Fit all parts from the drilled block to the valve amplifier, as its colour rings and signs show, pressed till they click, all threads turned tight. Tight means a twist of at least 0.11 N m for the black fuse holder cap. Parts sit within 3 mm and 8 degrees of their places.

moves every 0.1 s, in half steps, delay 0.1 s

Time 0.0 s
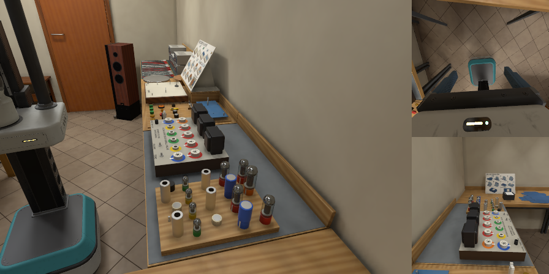C529 R338560353500600500409500459110e303466433

hold
B502500502
B507500508
B515500517
B522501528
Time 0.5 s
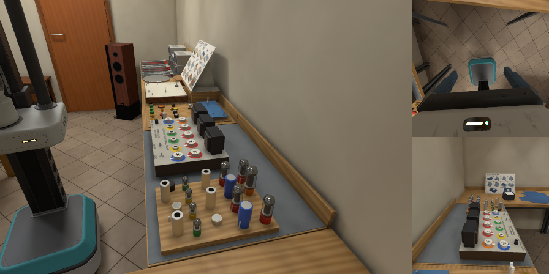C529 R339559352500600500409500458110e304466432

B529501539
R502500501 B535502549
B541503557
B545503563
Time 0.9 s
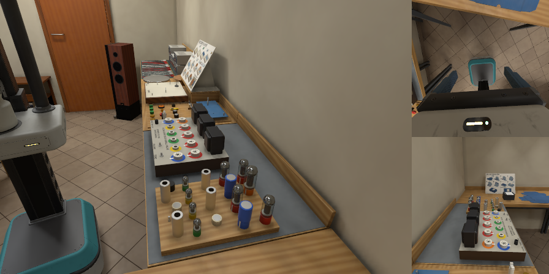C529 R355559345500600500413500451110e312466423

B549504568
R502500501 B552506572
B552506572
B550506570
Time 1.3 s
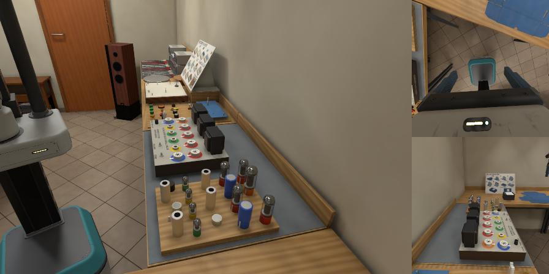C529 R383560338500600500422500438110e327466409

B549509563
B546511554
B542511546
R496498499 B537512536
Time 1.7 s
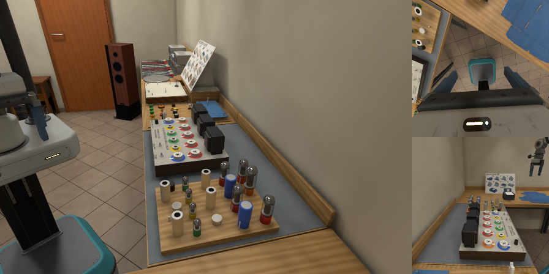C529 R413560338500600500435500424110e346466397

B532514524
B526514518
B520515511
R496498499 B513515501
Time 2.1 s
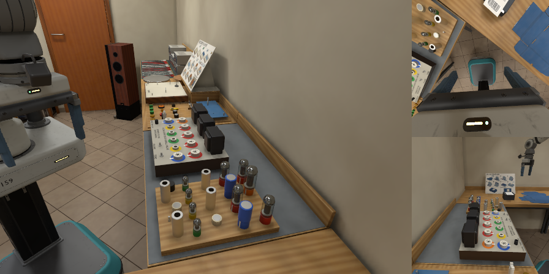C529 R430560339500600500442500418110e358466391

B506516495
B504516501
B507516516
B511516535
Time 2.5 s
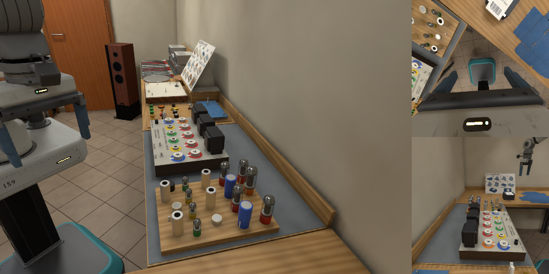C529 R432559339500600500443500418110e361466389

R506502502 B514516549
B517516558
B520518569
R503502502 B522518576
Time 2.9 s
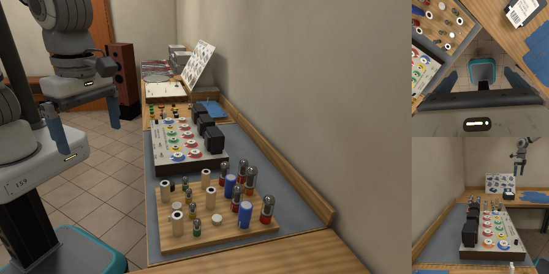C529 R447559351501600500456500410110e368466391

B522517583
B523520584
B523521580
B519519574
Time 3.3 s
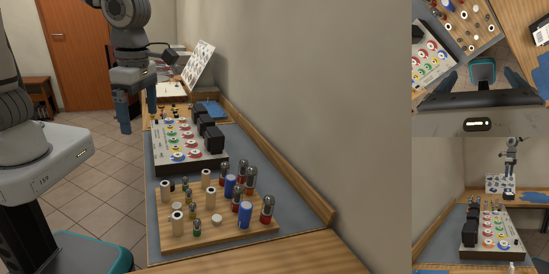C529 R466560374500600500477500403110e380466395

B517522565
B516525547
B510524537
B506524523
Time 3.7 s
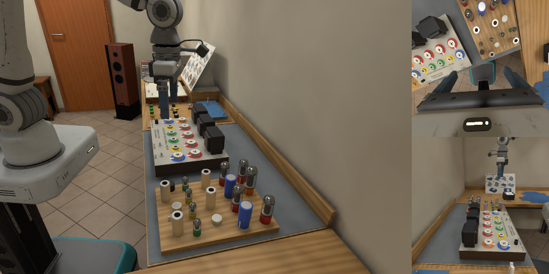C529 R478560396500600500497500400110e389466399

R496496495 B502527503
hold
hold
hold
